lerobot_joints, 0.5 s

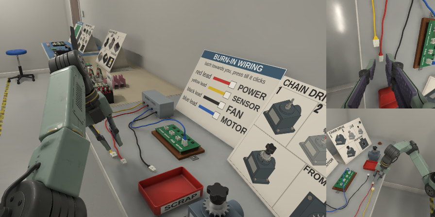R joints 37 118 -56 109 -71 102 -19, 619 189 930, 34 8 -94, 92 18 35, 23. Torso joints 421. Camera 578 -444 1296, 28 88 -39, 95 -30 0
{"j1.pos": 36.8, "j2.pos": 117.6, "j3.pos": -56.0, "j4.pos": 108.7, "j5.pos": -71.1, "j6.pos": 102.1, "j7.pos": -19.2, "grip.pos": 19, "t1.pos": 421.1}

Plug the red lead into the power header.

{"j1.pos": 29.4, "j2.pos": 118.3, "j3.pos": -64.1, "j4.pos": 97.6, "j5.pos": -66.4, "j6.pos": 107.6, "j7.pos": -23.8, "grip.pos": 19, "t1.pos": 421.1}
